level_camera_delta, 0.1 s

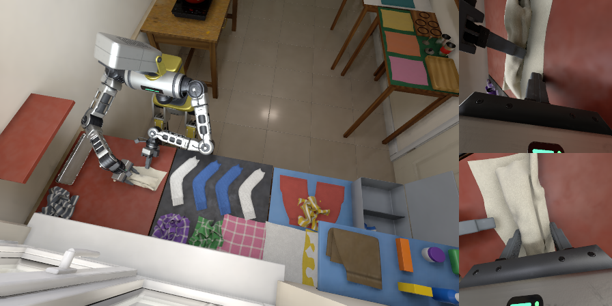R -507 1178 412, 25 97 -8, -30 0 -95, 55. L -446 1184 485, -29 66 -69, 20 75 63, 0. Base. Camera 1980, 2 90 44, 100 -2 0

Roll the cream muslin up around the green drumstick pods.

R500501499500500500491 L500503500501500500501 B500500500
